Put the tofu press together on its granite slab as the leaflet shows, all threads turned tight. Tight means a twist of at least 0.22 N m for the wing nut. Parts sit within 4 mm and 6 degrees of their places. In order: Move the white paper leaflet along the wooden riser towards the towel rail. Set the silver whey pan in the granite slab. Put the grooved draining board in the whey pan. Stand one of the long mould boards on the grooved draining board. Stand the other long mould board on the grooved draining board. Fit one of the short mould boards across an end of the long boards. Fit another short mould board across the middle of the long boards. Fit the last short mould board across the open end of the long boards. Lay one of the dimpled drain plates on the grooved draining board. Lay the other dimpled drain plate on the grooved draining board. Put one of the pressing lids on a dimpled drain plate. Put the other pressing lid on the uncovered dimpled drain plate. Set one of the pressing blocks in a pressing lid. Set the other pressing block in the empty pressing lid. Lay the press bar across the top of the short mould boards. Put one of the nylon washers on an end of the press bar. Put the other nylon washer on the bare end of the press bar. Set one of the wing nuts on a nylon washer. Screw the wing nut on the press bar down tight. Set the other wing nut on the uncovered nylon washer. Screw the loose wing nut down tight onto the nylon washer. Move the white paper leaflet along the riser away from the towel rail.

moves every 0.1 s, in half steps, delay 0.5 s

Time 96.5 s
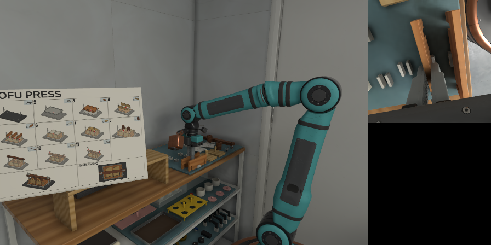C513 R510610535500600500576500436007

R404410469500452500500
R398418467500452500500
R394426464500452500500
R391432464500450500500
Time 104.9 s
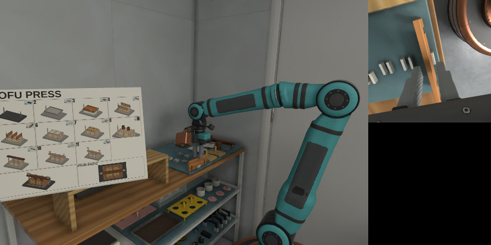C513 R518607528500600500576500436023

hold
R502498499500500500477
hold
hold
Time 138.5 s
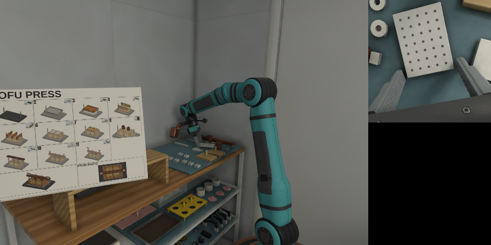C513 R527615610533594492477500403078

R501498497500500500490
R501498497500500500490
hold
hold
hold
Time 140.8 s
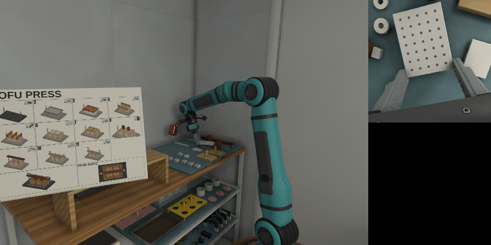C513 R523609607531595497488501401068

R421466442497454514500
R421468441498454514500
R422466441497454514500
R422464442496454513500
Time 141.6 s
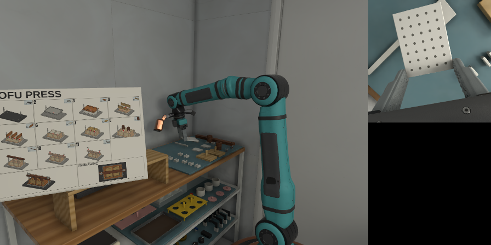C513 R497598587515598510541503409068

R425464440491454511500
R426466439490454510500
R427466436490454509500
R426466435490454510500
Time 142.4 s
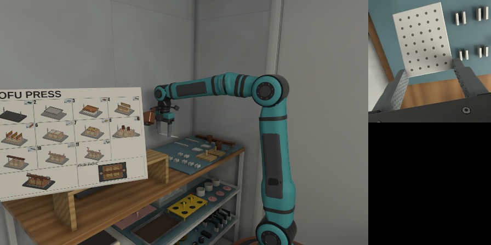C513 R471587567497600505582506444068

R432472428487454506500
R434472426487454505500
R436474426486454504500
R438478425486454503500
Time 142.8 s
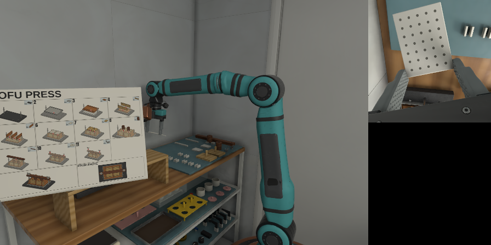C513 R458582556492600498594507467068

R439480423486454502500
R441484420488454501500
R442486419488454500500
R444490418486454499500
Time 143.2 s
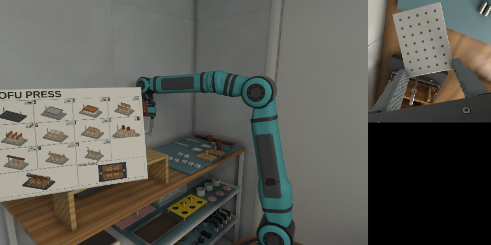C513 R446577544491599488599508494068

R447494416486454498500
R450500415486454497500
R456506414487454496500
R460512414487454495500
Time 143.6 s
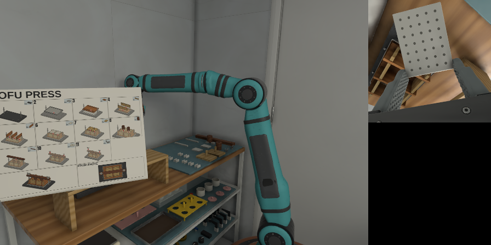C513 R435574531495598479597509520068

R465526420489456495500
R472536426489458494500
R484530450493470496500
hold
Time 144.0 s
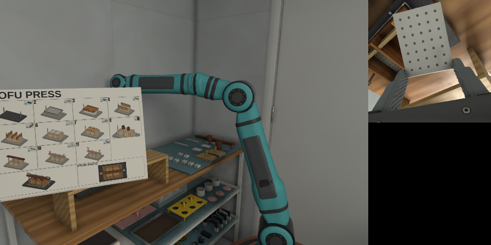C513 R427574519502596472590510542068

hold
hold
hold
R502498499
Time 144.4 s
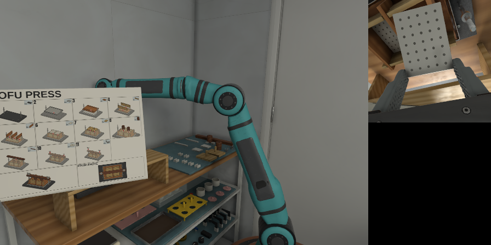C513 R420579504515593468574511566068

hold
R503500500
R503506503497498500500
R503512503
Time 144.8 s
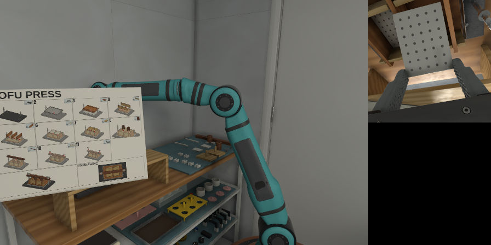C513 R419580502517593467572511569068

R504514505
R504514505
R505512503
R504514502502498499500
R503518500506494495500
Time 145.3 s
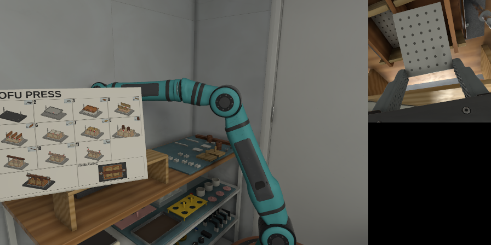C513 R419581502517593467571512569068

R502524499509490493500
R502532499514486489500
R502536499516486491500
R501536502513488493500
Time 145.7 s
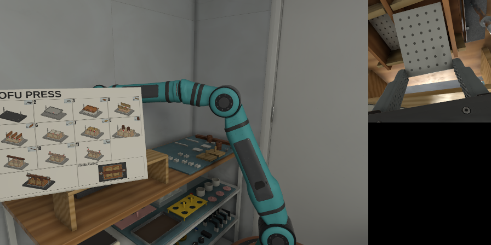C513 R419584503517592466571512569068

R499532503508494497500
R499524503
R499518503
R499510503
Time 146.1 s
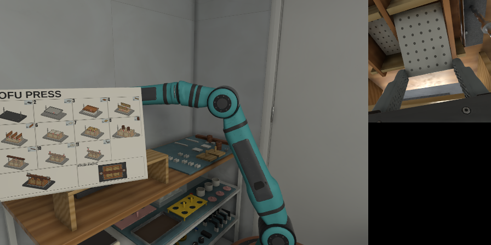C513 R419589503523593473567505574068

R501506502
hold
hold
R502498499500500500510
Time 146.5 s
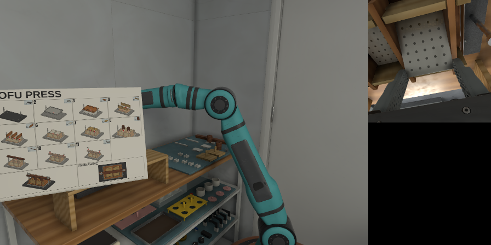C513 R419595503527594478564500577068

hold
hold
hold
R504494500
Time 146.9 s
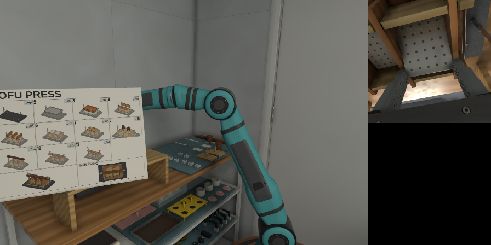C513 R418596503526594478564500577068

R503478501
R511460502
R545454511501502502500
R586462523501504502500
R619476537505508504500
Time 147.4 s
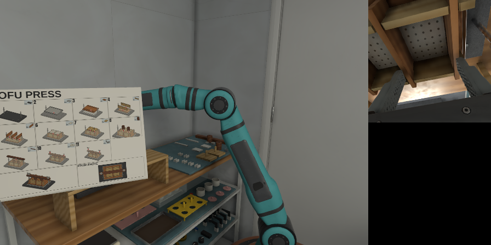C513 R418596503526594478564500577078

R630488544507514507500
R629498550508518509500
R629502552509518509500
R625504557509518508500
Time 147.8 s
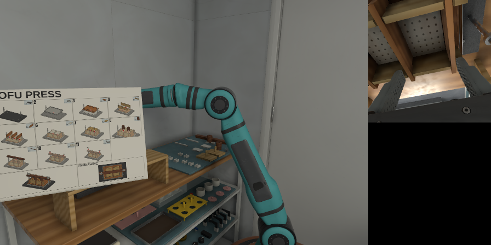C513 R421591504526594478565500576078

R624508558509518508460
R624510558509518508460
R624512561510518507460
R624512563511518506471
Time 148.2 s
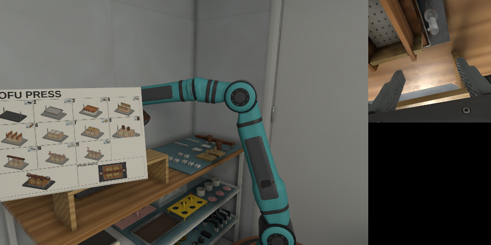C513 R443589511520596479571500571078

R623514564512518505500
R621516565512518505500
R622516565512518507500
R621516566512518507500
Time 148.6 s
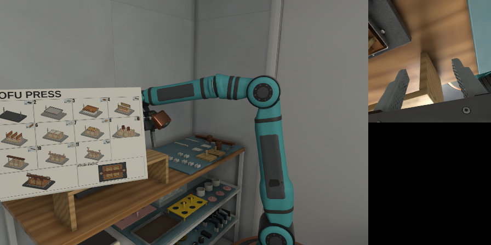C513 R463591521513597482578501563044

R622516566513518506500
R621516567511518505500
R621518566511518505500
R621518566511518504500
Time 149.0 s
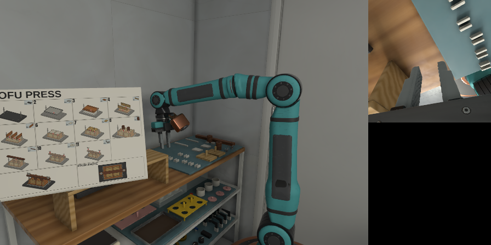C513 R484594532508599487584500554026

R621518566512518504500
R622518565510516503500
R613520561508512501500
R582514542
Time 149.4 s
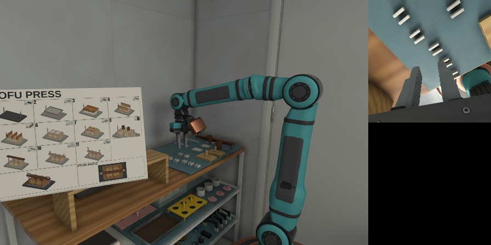C513 R504597543503600493589501545026

hold
hold
hold
R500498500
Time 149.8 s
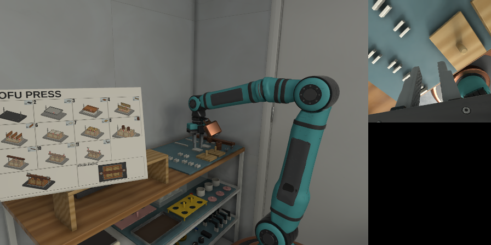C513 R525601555499600498593501536026

hold
hold
R500516500
R500536500
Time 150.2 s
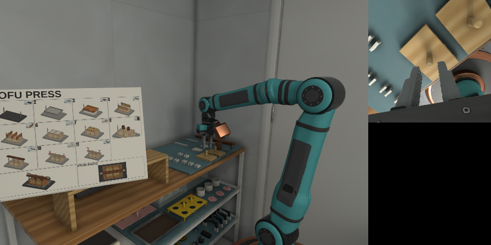C513 R532602559499600500594501534026

R500546500
R500542500
R501528498
R501518498
R501510498
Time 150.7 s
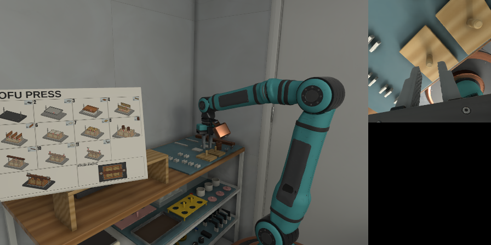C513 R532604559500600500594500534026

hold
hold
hold
R503498499500500500474
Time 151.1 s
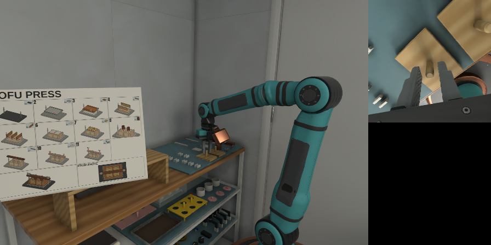C513 R532611559500600500594500534026

hold
hold
hold
hold
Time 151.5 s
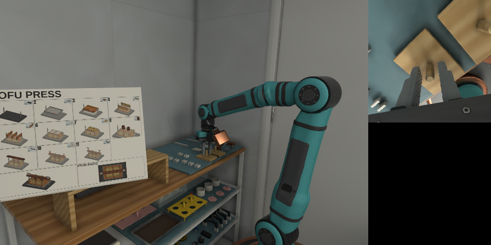C513 R532612559500600500594500534026

hold
R501484498
R495468496
R465450479
R430442459
R400438442
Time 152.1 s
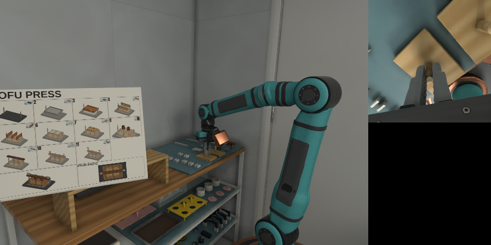C513 R532612559500600500594500534011

R389438436499500502500
R387438436499500504500
R388436434500500506500
R388438434499500508500
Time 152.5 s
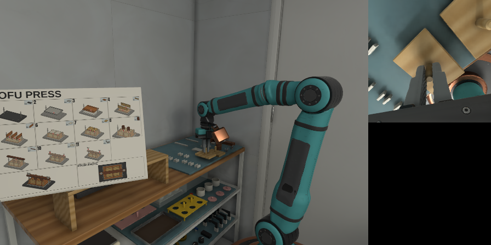C513 R528605556500600500594500534011

R388438434
R387442435497498508500
R385444436
R383448435497498508500
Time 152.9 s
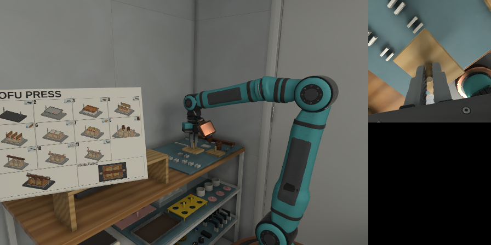C513 R509595546499600500594500534011

R381452434
R380456433497500508500
R380462433
R377470434497500508500
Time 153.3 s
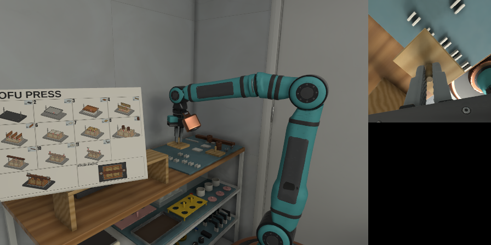C513 R490586535496600500594504534011

R377478434
R374488436497500508500
R374496437
R372504437497500508500
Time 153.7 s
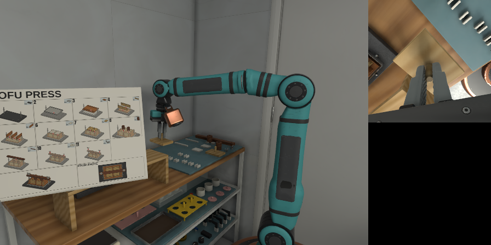C513 R469578524493600499594507534011

R373510440
R375518440497498508500
R376524443
R376532443500500506500
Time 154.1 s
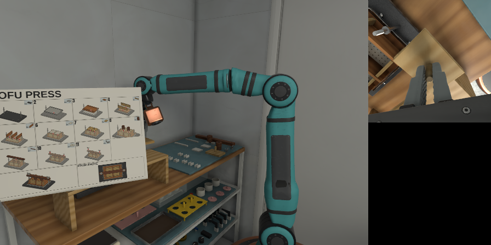C513 R448576513491600498594510534011

R378538445
R383542447
R394542452
R429530466
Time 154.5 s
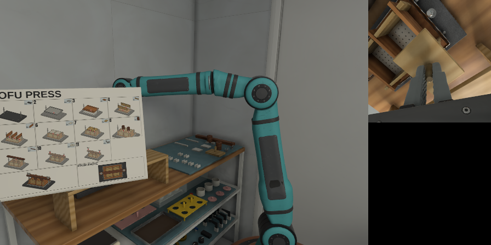C513 R426579503488599497593512534011

hold
R495500496
hold
hold
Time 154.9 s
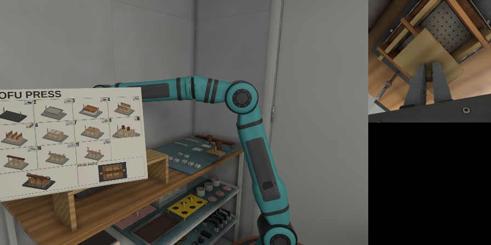C513 R406586494487599498593513534011

hold
hold
R504496501
hold
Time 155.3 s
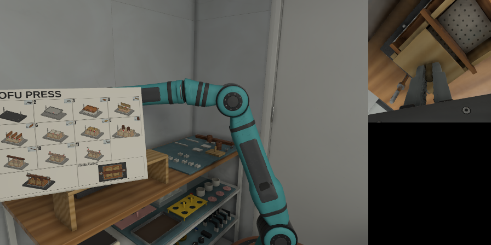C513 R401588492486599497593514534011

R503496503
R504496501
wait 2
R504502499
R504510499
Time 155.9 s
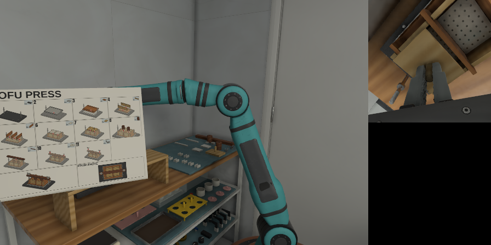C513 R401588492486599497593514534011

R506514500
R508514501
R508510501
R506510500
R503512499499500496500
R500516500501500490500
